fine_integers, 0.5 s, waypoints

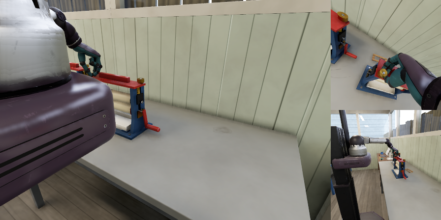R 480 418 228, 0 -1 -100, 99 -14 0, 8, tips 4 37 122, 24 64 126, 6 58 124, -10 43 56, -22 41 51. Base. Camera -15 -265 397, 79 47 -40, 52 -85 2
48047,41817,22797,23635,20622,-100,824,421,3749,12167,2384,6373,12570,564,5772,12357,-1003,4294,5598,-2177,4139,5089,0,0,0

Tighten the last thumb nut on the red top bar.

47967,42495,22835,25614,18276,-68,430,1468,3337,12403,2340,6180,12564,588,6164,12508,-995,4151,6126,-2078,4007,5592,2,87,2
